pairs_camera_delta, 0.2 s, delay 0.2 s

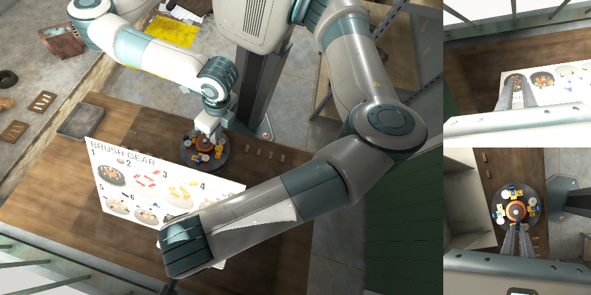R -19 -30 661, -4 43 90, 57 -73 37, 11. L -57 248 525, -4 43 90, -96 -28 10, 20. Base. Camera 746, 3 -43 -90

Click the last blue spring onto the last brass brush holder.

R: position x=+38 y=+25 z=+31 rotation rx=+0.4 ry=-7.3 rz=-16.1 grip=-11 | L: position x=+0 y=+0 z=+0 | base forward=+0 left=+0 turn_left=+0.0
